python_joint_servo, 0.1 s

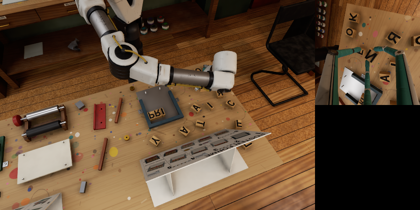R joints 78 21 -92 65 -74 84 -102, 522 32 68, -34 25 -91, 73 -53 -42, 47, tips 0 -30 200, 26 15 200, -26 15 200. Torso joints 428. Base. Camera 821 -553 839, -41 36 -84, 70 72 -3
arm.servo_j([1.361, 0.360, -1.597, 1.128, -1.290, 1.469, -1.789])
arm.gripper.move(0.047)
arm.move_thumb(0.000, -0.030, 0.200)
arm.move_index(0.026, 0.015, 0.200)
arm.move_middle(-0.026, 0.015, 0.200)
torso.move(0.428)
base.move(0.000, 0.000, 0.000)

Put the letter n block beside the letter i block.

arm.servo_j([1.367, 0.472, -1.600, 1.278, -1.326, 1.395, -1.583])
arm.gripper.move(0.032)
arm.move_index(0.022, 0.015, 0.199)
arm.move_middle(-0.022, 0.014, 0.199)
